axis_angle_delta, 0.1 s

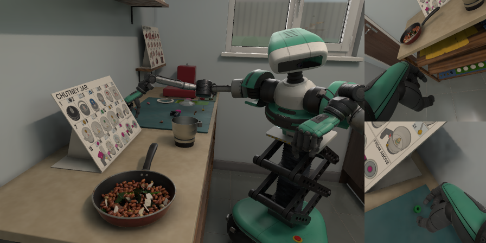R 658 -573 841, 1 1 -100, 96 -28 0, 19, tips 15 23 124, 15 71 126, 6 43 74, -10 40 66, -21 39 60. L 475 272 912, 0 -1 -100, -90 43 0, 22, tips 15 -21 124, 15 -73 126, 6 -43 74, -10 -40 66, -21 -39 59. Base. Camera 1206 612 1244, -57 -76 -32, -81 59 3

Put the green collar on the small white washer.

right position: 0.2 0.2 -0.4; thumb: 0.0 0.0 0.0; index: -0.1 0.0 0.0; middle: 0.0 0.0 0.0; ring: 0.0 0.0 0.0; little: 0.0 0.0 0.0
left position: 0.0 0.0 0.0; gripper: 2.2; thumb: 0.0 0.0 0.0; index: 0.1 0.0 0.0; middle: 0.0 0.0 0.0; ring: 0.0 0.0 0.0; little: 0.0 -0.1 -0.1
base: 0.0 0.0 0.0
